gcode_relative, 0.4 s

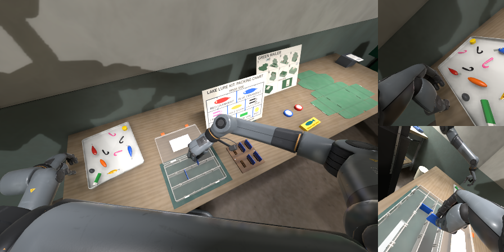R 380 -1 120, -4 7 -100, -47 88 8, 0, tips 16 40 123, 24 53 125, 6 54 124, -14 43 56. L 283 572 97, 3 2 -100, -87 -50 -4, 34, tips 17 -21 123, 26 -72 124, 6 -72 124, -13 -40 66. Base. Head 6 54. Camera 124 8 729, 58 6 -81, 10 -99 0

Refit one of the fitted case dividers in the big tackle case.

T1 G91 G1 X10.5 Y28.6 Z-17.3 A-1.4 B-0.8 C2.2 S0.0
T2 G91 G1 X0.0 Y0.0 Z0.0 A0.0 B0.0 C0.0 S34.2
